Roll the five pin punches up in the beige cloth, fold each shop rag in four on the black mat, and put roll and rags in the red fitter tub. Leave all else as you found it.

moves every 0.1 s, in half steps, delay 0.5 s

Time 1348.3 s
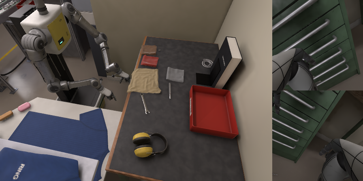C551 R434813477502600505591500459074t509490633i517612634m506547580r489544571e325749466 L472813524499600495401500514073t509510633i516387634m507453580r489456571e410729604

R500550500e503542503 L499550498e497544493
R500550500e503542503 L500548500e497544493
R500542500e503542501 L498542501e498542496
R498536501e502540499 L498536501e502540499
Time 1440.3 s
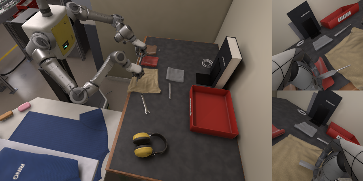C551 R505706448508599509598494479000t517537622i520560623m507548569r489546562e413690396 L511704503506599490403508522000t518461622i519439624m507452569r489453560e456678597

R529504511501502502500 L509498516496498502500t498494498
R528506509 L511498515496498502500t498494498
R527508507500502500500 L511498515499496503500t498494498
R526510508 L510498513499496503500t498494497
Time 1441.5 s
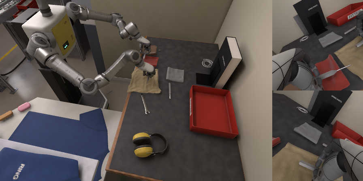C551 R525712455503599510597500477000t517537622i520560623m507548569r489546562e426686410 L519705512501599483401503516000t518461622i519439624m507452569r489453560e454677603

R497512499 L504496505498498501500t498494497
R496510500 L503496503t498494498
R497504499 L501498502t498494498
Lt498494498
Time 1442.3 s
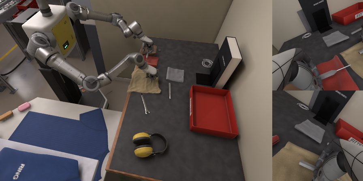C551 R529719456502600509597500476000t517537622i520560623m507548569r489546562e426687413 L524706515498598479401500511000t518461622i519439624m507452569r489453560e454677603

Lt498494498
R497496497 L497496497t498494498
Lt498494498
Lt498494498
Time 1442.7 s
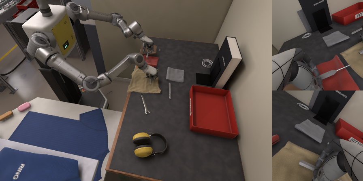C551 R529719456503600509597500476000t517537622i520560623m507548569r489546562e426687413 L524706515498598479401501511000t518461622i519439624m507452569r489453560e454677603

Lt498494497
Lt498494497
Lt498494497
Lt498494498
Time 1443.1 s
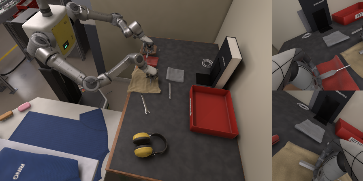C551 R529719456503600509597499476000t517537622i520560623m507548569r489546562e426687413 L524706514498598479401501511000t518461622i519439624m507452569r489453560e454677603

R497498499 Lt498494498
R497500499 Lt498494498
Lt498494497
Lt498494497
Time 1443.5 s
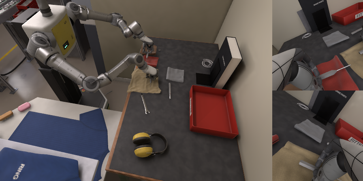C551 R529719456503600509597500476000t517537622i520560623m507548569r489546562e426687413 L524706514498598479401501511000t518461622i519439624m507452569r489453560e454677603

Lt498494497
Lt498494498
Lt498494498
R498498501t500504498i500497499 Lt498494498
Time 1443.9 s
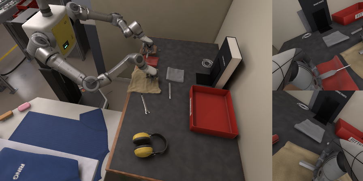C551 R529720456503600509597500476000t517537622i520560623m507548569r489546562e426687413 L524706514498598479401501511000t518461622i519439624m507452569r489453560e454677603

Rt500501500i500499500 Lt498494498
Rt500499500i500501500 Lt498494498
Lt498494497
Rt500499500i500501500 Lt498494497
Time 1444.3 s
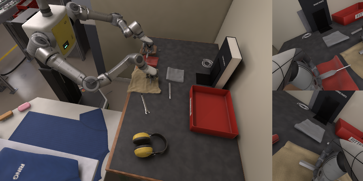C551 R529720456503600509597499476000t517537622i520560623m507548569r489546562e426687413 L524706514498598479401501511000t518461622i519439624m507452569r489453560e454677603

Rt499497500i499505500m500500503r500499502 Lt498494497
Rt499496500i499507500m500499506r500498505 Lt498494498
Rm500499508r500499506 Lt498494498
Rt500499500m500500507r500499506 Lt498494498
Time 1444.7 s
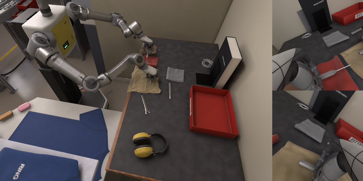C551 R529720456503600509597500476001t517537622i519560624m507548569r489546562e426687413 L524706514498598479401501511000t518460623i519439624m507452569r489453560e454677603

Rm500500505 Lt498494497
Rr500499503 Lt498494497
Lt498494497
Lt498494498
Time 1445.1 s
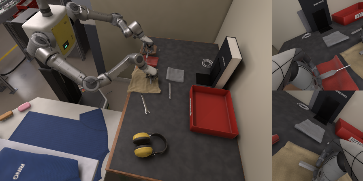C551 R529720456503600509597499476006t517534622i519566624m507547573r489544565e426687413 L524706514498598479401501511000t518461622i519439624m507452569r489453560e454677603

Lt498494498
Lt498494498
R496496500 Lt498494498
R496488500 Lt498494497
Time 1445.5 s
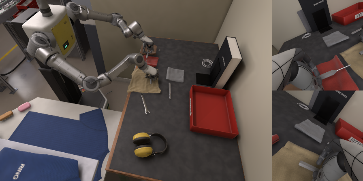C551 R529720456503600509597499476008t517533622i518568624m507547579r489543571e426687413 L524706514498598479401501511000t518461622i519439624m507452569r489453560e454677603

R497480499 Lt498494497
R497468499 Lt498494497
R496458495 Lt498494498
R488452483504498498500 Lt498494498
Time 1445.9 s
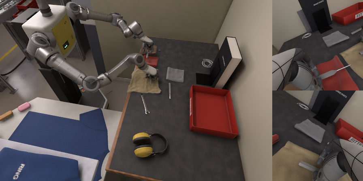C551 R529720456503600509597500476008t517533622i518568624m507547579r489543571e426687413 L524706514498598479401501511000t518461622i519439624m507452569r489453560e454677603

R479454468505496496500 Lt498494498
R472460453505496491500 Lt498494498
R469470446506496489500 Lt498494497
R468474444506494489500e459504444 L498498495t498494497
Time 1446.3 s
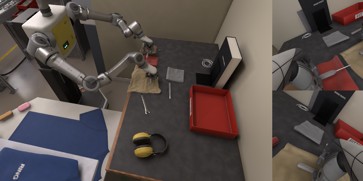C551 R529715456503600509597499476008t517533622i518568624m507547579r489543571e427685412 L524706514498598479401501511000t518461622i519439624m507452569r489453560e454677603

R469476446507494490500e459500444 L499498489t498494497
R469478446507494490500 L499496483501498502500t498494498e510494482
R466480445507494490500 L499498478t498494498e512492479
R463482444503496492500 L501498473t498494498
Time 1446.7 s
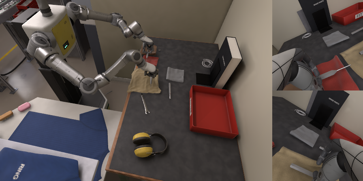C551 R525706448508599512598495479008t517533622i518568624m507547579r489543571e421685402 L524706514498598479401501511000t518461622i519439624m507452569r489453560e454677603

R464486446501498493500 L500498467t498494498
R464490446501500493500 L500496462t498494497
R464494446500500496500 L501498458t498494497
R464494446500500496500 L501496458499498498500t498494497
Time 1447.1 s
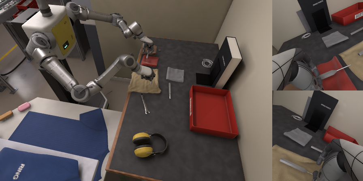C551 R519701437515597517598488483008t517533622i518568624m507547579r489543571e411686390 L524706512498598480401500510000t518461622i519439624m507452569r489453560e456676600

R462494447499500494500 L501498458t498494498
R462494447499498494500 L501498458t498494498
R463494449499498494500 L501498458t498494498
R468494455499500494500 L500498456t498494497
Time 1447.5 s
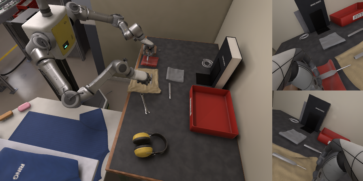C551 R511699425521596518597482484008t517533622i518568624m507547579r489543571e400686381 L525706504497598480401499510000t518461622i519439624m507452569r489453560e458677593

R473496464 L498502457t498494497
R479496474499500498500 L499502459499498498500t498494497
R485496482 L497502460t498494498
R491496491 L497504460500498500500t498494498e506494460
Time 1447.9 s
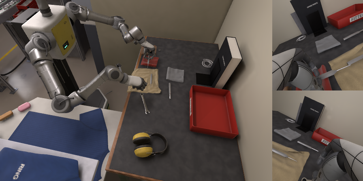C551 R504698413525595518596478484008t517533622i518568624m507547579r489543571e388686374 L525706494498598480400500509000t518461622i519439624m507452569r489453560e460677584

L497504460t498494498
L496502458t498494498
L496504458t498494498
L497502460t498494497
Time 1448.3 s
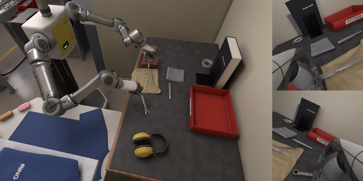C551 R499697405528595517596475485008t517533622i518568624m507547579r489543571e381685370 L526707484498598479400500509000t518461622i519439624m507452569r489453560e462678575

L495502460499498498500t498494497
L494504459t498494497
L496504458t498494498
L497504460t498494498
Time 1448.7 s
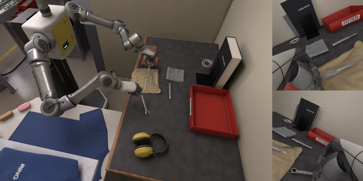C551 R498697404527595517596475485008t517533622i518568624m507547579r489543571e381685370 L525708475498598480400500508000t518461622i519439624m507452569r489453560e462677566

L495506460t498494498
L496510467498498501500t498494497
L497512475t498494497
L497516488t498494497e496500482
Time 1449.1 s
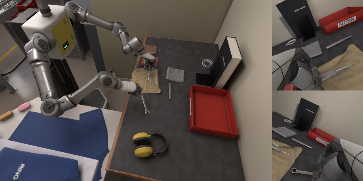C551 R498697404527595517596475485008t517533622i518568624m507547579r489543571e381685370 L525710465499598480400500507000t518461622i519439624m507452569r489453560e462677556

L497518497t498494498e498502492
L498514501t498494498
L499510503t498494498
Lt498494498
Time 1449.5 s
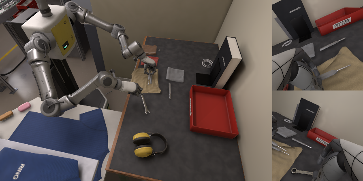C551 R498697404527595517596475485008t517533622i518568624m507547579r489543571e381685370 L525712457498598479400499506000t518461622i519439624m507452569r489453560e461677549

Lt498494497
Lt498494497
Lt498494497
Lt498494498
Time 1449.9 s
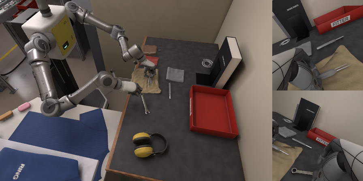C551 R498697404527595517596475485008t517533622i518568624m507547579r489543571e381685370 L525716455498598479400500506000t518461622i519439624m507452569r489453560e460678548

Lt498494498
R500498504 L498498505t498494498
Lt498494498
Lt498494497
